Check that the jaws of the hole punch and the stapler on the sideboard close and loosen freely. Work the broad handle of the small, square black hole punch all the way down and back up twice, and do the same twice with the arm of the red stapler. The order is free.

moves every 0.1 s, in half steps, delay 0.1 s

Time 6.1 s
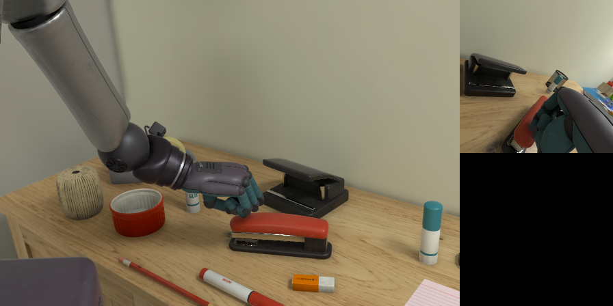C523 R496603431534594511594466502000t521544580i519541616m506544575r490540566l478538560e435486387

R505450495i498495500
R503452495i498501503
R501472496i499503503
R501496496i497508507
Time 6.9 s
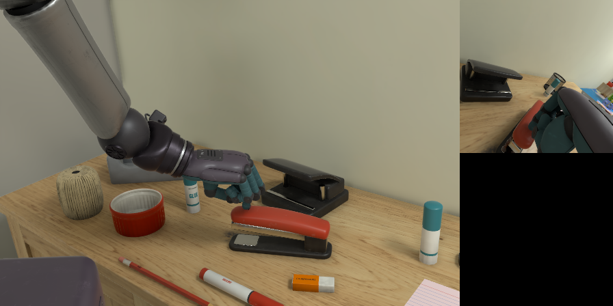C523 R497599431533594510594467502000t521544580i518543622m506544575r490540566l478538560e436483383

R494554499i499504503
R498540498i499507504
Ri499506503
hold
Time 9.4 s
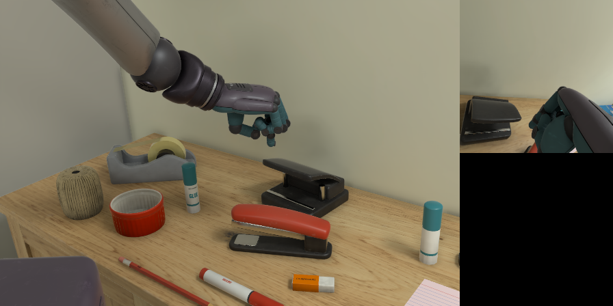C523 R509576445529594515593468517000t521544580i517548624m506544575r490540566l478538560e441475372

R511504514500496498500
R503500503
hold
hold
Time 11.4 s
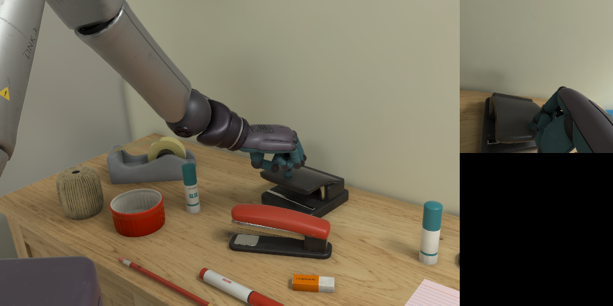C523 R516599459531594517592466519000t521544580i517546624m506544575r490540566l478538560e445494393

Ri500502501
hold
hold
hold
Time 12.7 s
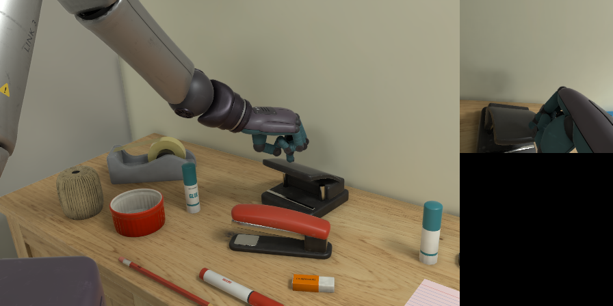C523 R518591460530594516593467519000t521544580i517547624m506544575r490540566l478538560e446489389

R490560490
R487566488
R489566488i500502501
R492554493
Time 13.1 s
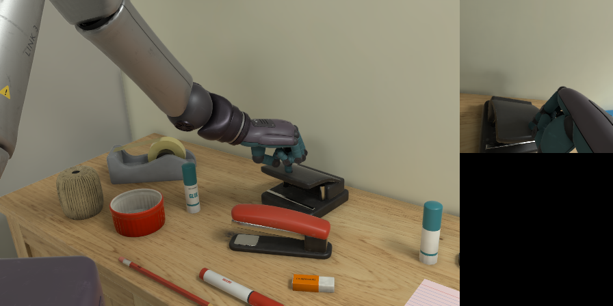C523 R517598459530594517592467519000t521544580i518546624m506544575r490540566l478538560e446493392

hold
Ri499502501
hold
Ri500501500
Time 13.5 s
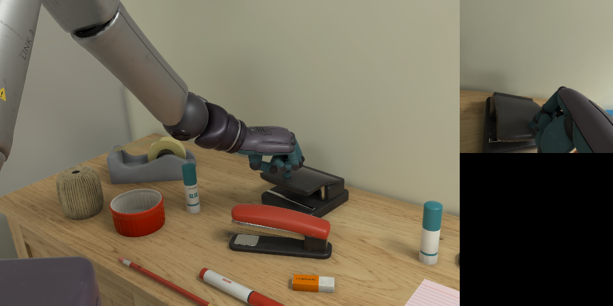C523 R516599459532593518592465519000t521544580i517548625m506544575r490540566l478538560e445494394

Ri500502501
R502532498i499503501
R502516500
R507494503i500502501
R514470507i500501500
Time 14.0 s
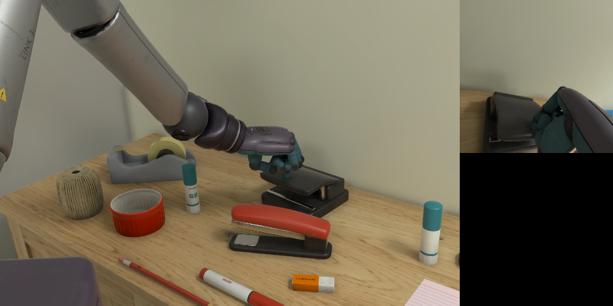C523 R516599459531593517592466519000t521544580i517549625m506544575r490540566l478538560e445494394

R514448509
R509438504i500501500
R503426497i499504501
R496408491i500499500
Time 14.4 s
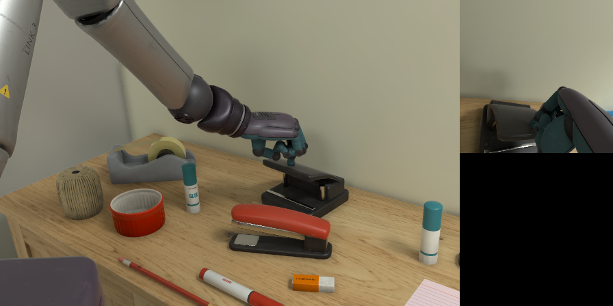C523 R518593460530594516593467519000t521544580i517550625m506544575r490540566l478538560e446490390

R488400484
R480398474i501496499
R474404465i500498499
R468414458i500499500
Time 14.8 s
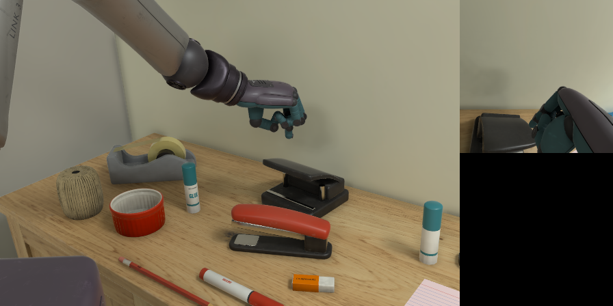C523 R516577458530594516593467519000t521544580i517549625m506544575r490540566l478538560e445482380

R468432458
R472450463
R480470474
hold
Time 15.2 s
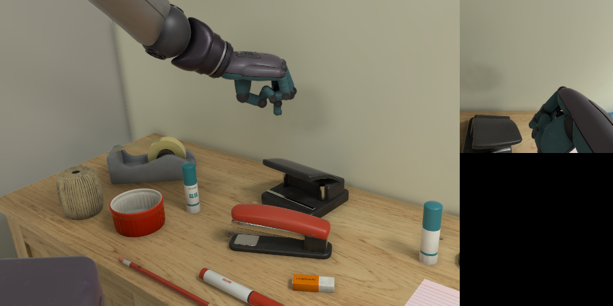C523 R511564452530594517592467519000t521544580i517548625m506544575r490540566l478538560e442474369

hold
hold
hold
hold
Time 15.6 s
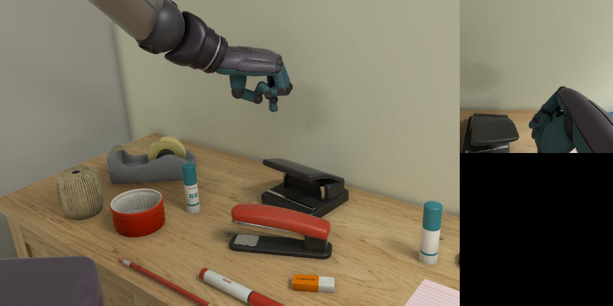C523 R510563450530594516593467519000t521544580i517548625m506544575r490540566l478538560e441473367

hold
hold
hold
hold
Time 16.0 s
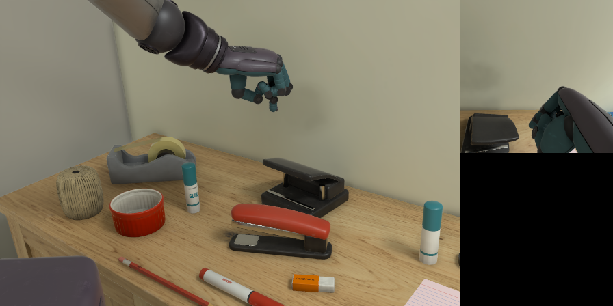C523 R510563450530594516593467519000t521544580i517548625m506544575r490540566l478538560e441473367

hold
hold
hold
hold
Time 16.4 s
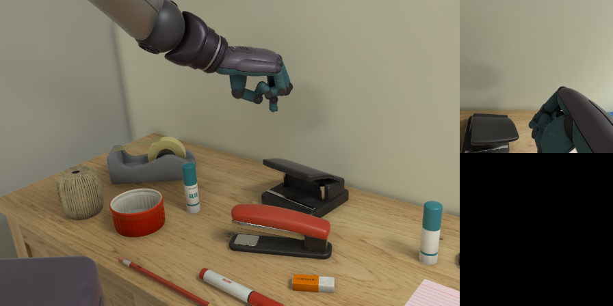C523 R510563450530594516593467519000t521544580i517548625m506544575r490540566l478538560e441473367

done
